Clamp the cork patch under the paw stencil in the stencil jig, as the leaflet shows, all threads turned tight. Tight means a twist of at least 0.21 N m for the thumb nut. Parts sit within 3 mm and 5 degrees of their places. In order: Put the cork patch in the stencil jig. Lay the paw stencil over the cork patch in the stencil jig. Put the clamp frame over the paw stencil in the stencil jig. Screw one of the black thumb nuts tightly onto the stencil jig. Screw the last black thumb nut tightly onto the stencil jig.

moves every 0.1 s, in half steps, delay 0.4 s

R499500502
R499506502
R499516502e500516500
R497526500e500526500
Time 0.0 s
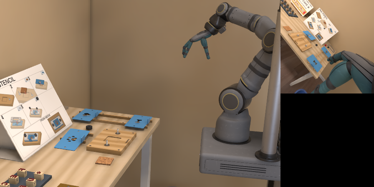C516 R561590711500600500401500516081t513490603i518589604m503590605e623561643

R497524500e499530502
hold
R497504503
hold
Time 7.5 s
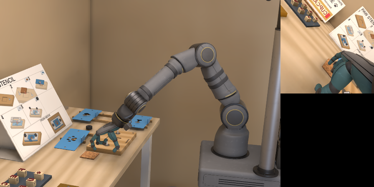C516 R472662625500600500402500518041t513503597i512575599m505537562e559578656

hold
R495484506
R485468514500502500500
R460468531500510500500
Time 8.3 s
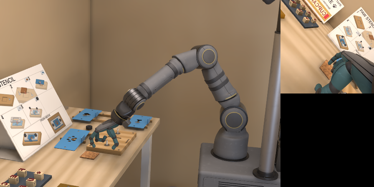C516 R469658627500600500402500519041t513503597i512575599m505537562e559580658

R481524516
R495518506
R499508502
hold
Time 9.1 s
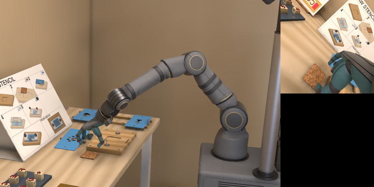C516 R457662636500600500404500529041t513503597i512575599m505537562e550586659

R501542498
R502540501
R500534500
R500528503
R500518500
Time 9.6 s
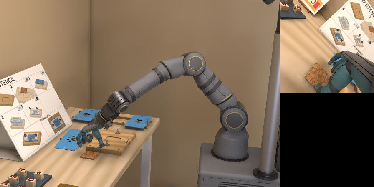C516 R457667635500600500404500529041t513503597i512575599m505537562e549588658

R502508501
hold
Ri501500500
hold
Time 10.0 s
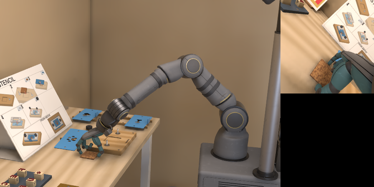C516 R457672635500600500404500529041t513503597i512575598m505537562e547589657

Rt500503498i501497497
Rt499506494i500495494
Ri500495494
Rt500504496i500495496
Rt500500503i500498502
Rt500502504i500497503m500500498
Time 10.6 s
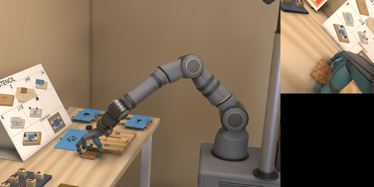C516 R457672635500600500404500530040t513503597i513575598m505537562e547589657

Ri500497502m500500497
Rt500505498i501495497
Rm500500498
Rm500500498
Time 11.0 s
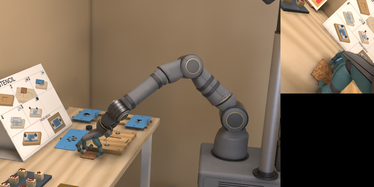C516 R457673635500600500404500529032t513508592i513570592m505537562e547589657

R499500502
R499498502
R499496502
R502494501t500506500i500494499m500500499
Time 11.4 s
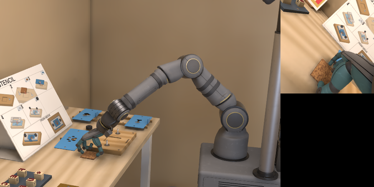C516 R457672635500600500404500529032t513508593i513569592m505537559e547589657

R502490501t500507499m500500498
R502476501t501508499i501493498
R499460502
R499442502t500509499i501491498m500501498
R499430502t500510498i501490498
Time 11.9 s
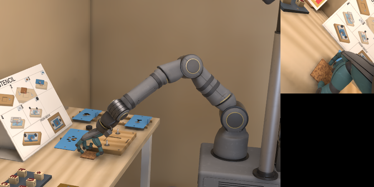C516 R457672635500600500404500529032t513508593i513569592m505537557e548589657

R502424501t500511498
R500428500
R500442503m500500498
R499458502
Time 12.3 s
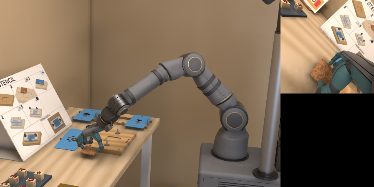C516 R457664635500600500404500530032t513508593i513569592m505537555e550586658

R502476501
R500490500
hold
hold
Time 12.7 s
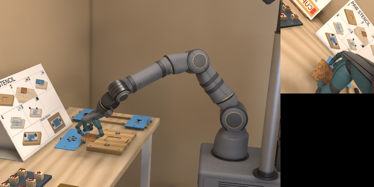C516 R457652635500600500404500529033t513508593i513569592m505538554e553584659

hold
R515500526
R531500556497498500500e536476529
R552498595496496499500
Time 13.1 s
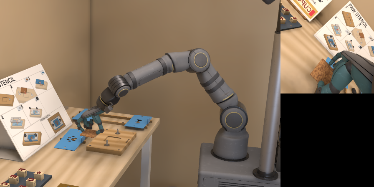C516 R457650635500600500404500529033t513508593i513569592m505538553e554584659

R565498617496494499500
R572500628496494499500
R570506624496494499500
R552528595496496499500
R534552561
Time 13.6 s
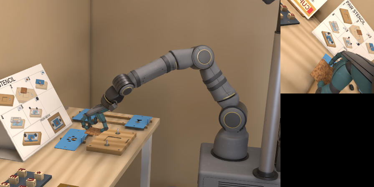C516 R464650646500600498404501528033t513508593i513569592m505538553e563578664

R515560529498498499500
R505550512
R500528503
R500512500
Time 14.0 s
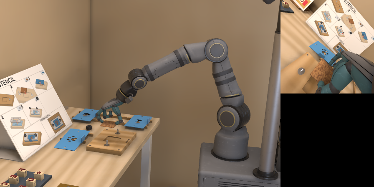C516 R475653666500600496403501524033t513508593i513569592m505538553e573575667

R500502500
hold
hold
R499512502
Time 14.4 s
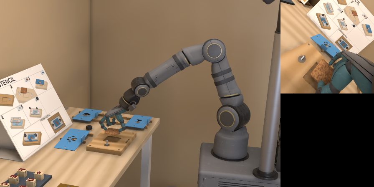C516 R477661668501600495403502524033t513508593i513569592m505538553e570575669

R498526499
R498532499498500499500
R498528499
R500522500
R500518500
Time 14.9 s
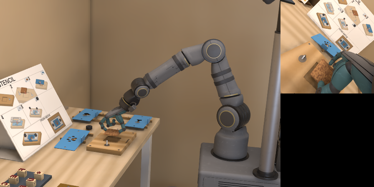C516 R477663668501600495403502524033t513508593i513569592m505538553e569576669

R500512500
hold
hold
hold
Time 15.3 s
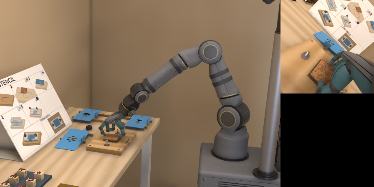C516 R476667668501600495403503524033t513508593i513569592m505538553e567577669

Rt499509498i501492498
Rt500503500i501497500
Rt500499501i500500501
Rt502498502i500502502
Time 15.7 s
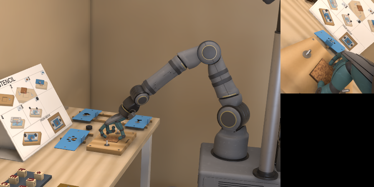C516 R476669668501600495403503524033t513508593i513569592m505538553e567577669

Rt501497503i500503503
Rt500496504i500505505m500499502
Rt500495504i500505505
Rt499494503i499506504m500500502
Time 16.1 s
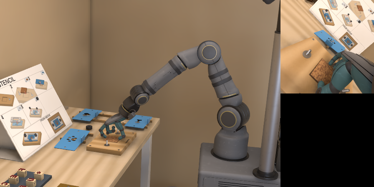C516 R476669668501600495403503524033t513508593i513570593m505538553e567577669

R500502500t499493502i500508503
R500482500t499492501i500509502
R499458502t499491501i500511502
R489428501501502498500t500496499i500506500
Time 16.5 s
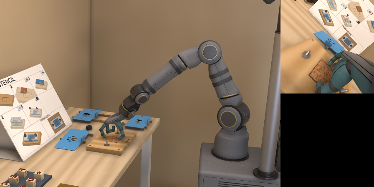C516 R476668668501600495403502524032t514508597i513569597m505537554e567577669

R476414497504504498500t500501499i500499499m500499504
R441424491513508498500t500503499i500497499m500500505
R408448487518512497500t500503499i500497499m500500505e432532502
R385476483521516497500m500500504
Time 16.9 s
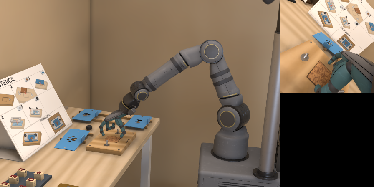C516 R476663668501600495403503524045t513501599i513578599m505537555e569576669

R384496484523518498500
R405520487520514499500
R431538491516510500500m500500501
R463544497
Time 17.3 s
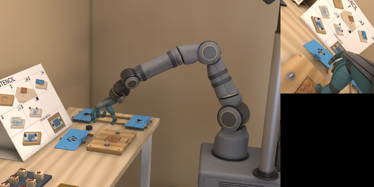C516 R462650666504600504405502531040t513503597i513575598m505537560e561580668

R484538500
R496522502
R500510500502500501500
hold
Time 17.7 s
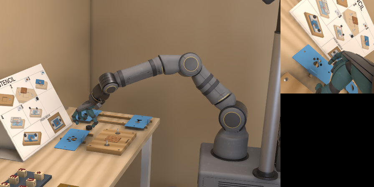C516 R448656664506599514407500538039t513504597i513575598m505537562e546591665

hold
hold
R500516500t500502497i500497497
R500534497t500508494i500492494
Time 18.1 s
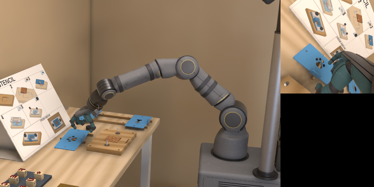C516 R447659664505599515407499538039t513504597i513575598m505537562e545592664

R500544497t501511494i501488494
R500540500t501510496i501489497
R502534504499500502500t501508498i501491499
R500528506t500504500
R502518504t500502500i500496500
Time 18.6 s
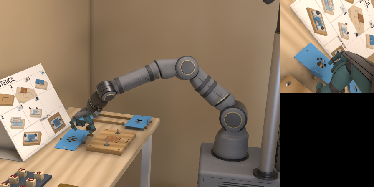C516 R447662664505599515407499538032t513509593i513569594m505537562e544593664

hold
Rt500501500
Rt500503500i500499500
hold
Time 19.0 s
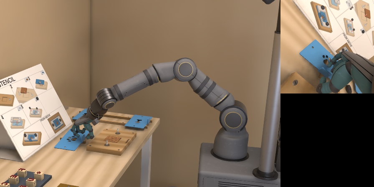C516 R448668664504599514407499538018t514517591i514559592m505537562e543594664

Rt501503499i501496499
Rt501504500i501495500
Rt501504500i501495500
Ri500495500
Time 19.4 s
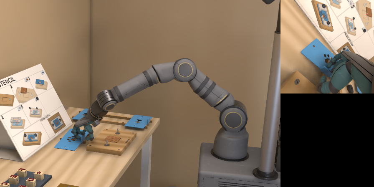C516 R448669664504599514407499538015t514519591i514557592m505537562e543594664

Rt500503500i500495500
Rt500503500i500495500
Rt500503500i501495500
Rt500503500i501495500
